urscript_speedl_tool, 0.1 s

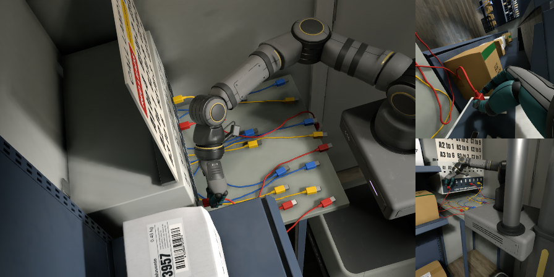R -141 892 393, -35 92 -17, 32 -5 -95, 5, tips 13 26 104, 13 50 105, 6 38 53. Base. Camera 1883, -14 84 53, 99 17 0

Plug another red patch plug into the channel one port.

speedl(in_tool([0.000, 0.000, 0.000, 0.00, 0.00, 0.00]), a=5)
rq_move(255)
set_thumb([0.000, 0.000, 0.000])
set_index([0.000, 0.000, 0.000])
set_middle([0.000, 0.000, 0.000])
set_base([0.000, 0.000, 0.00])
